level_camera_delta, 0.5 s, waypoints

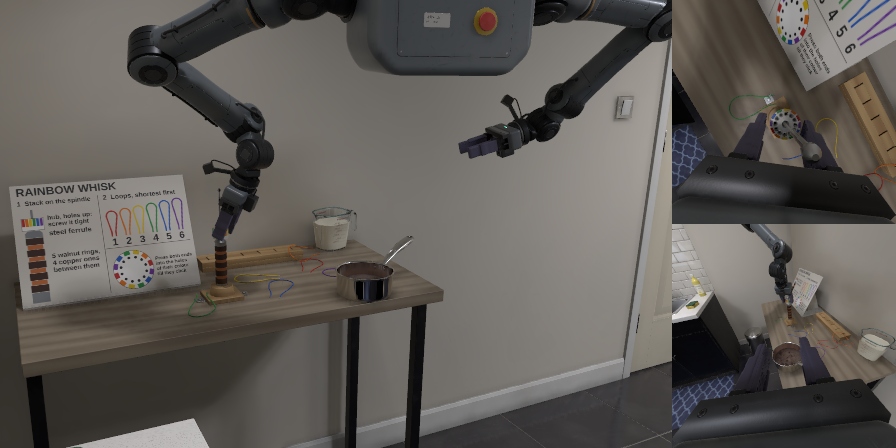R 337 256 1667, -93 29 -22, -25 -7 97, 43. L -263 444 1550, -39 92 10, 22 -1 98, 48. Base. Camera 617, 0 26 96, 100 -2 0

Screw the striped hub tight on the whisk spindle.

R500499500500501498500 L498500504498387500500 B500499500
